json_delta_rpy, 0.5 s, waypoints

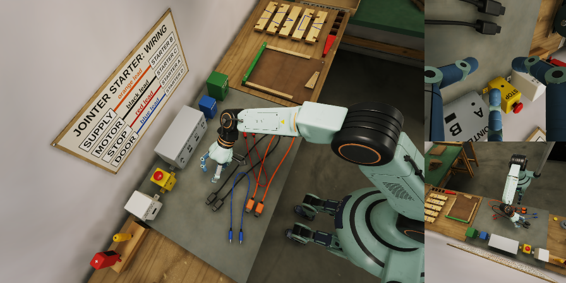R 590 134 146, 9 61 -78, 49 66 58, 50, tips 0 -33 147, 29 16 147, -29 16 147. Base. Camera 415 275 908, 29 -31 -91, -87 -48 -11

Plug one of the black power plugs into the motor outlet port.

{"arm": {"position": {"x": -20.5, "y": 14.7, "z": -19.6}, "rotation": {"roll": 6.9, "pitch": 30.2, "yaw": -14.1}, "index": {"index_x": 0.3, "index_y": 0.1, "index_z": 0.1}, "middle": {"middle_x": -0.3, "middle_y": 0.1, "middle_z": 0.1}}, "base": {"forward": 0.0, "left": 0.2, "turn_left": 0.0}}
